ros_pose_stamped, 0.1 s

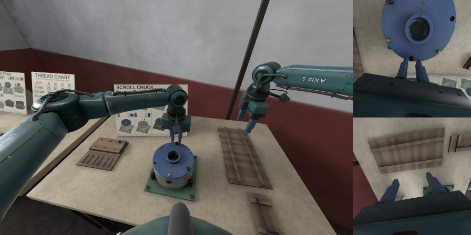R 508 -272 201, 0 0 -100, -100 4 0, 71. L 474 12 135, 0 0 -100, 17 99 0, 20. Base. Camera 116 2 523, 80 2 -60, 2 -100 0
right_pose: {position: {x: 0.5084, y: -0.2721, z: 0.2007}, orientation: {x: -0.694, y: 0.720, z: -0.002, w: 0.001}}
right_gripper: {position: 0.0713}
left_pose: {position: {x: 0.4744, y: 0.0117, z: 0.1355}, orientation: {x: -0.085, y: -0.996, z: -0.001, w: 0.001}}
left_gripper: {position: 0.0202}
base: {forward: 0.0000, left: 0.0000, turn_left: 0.000}

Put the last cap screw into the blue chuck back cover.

right_pose: {position: {x: 0.5085, y: -0.2720, z: 0.2006}, orientation: {x: -0.693, y: 0.721, z: -0.003, w: 0.002}}
left_pose: {position: {x: 0.4799, y: 0.0348, z: 0.1444}, orientation: {x: -0.007, y: -1.000, z: -0.001, w: 0.001}}
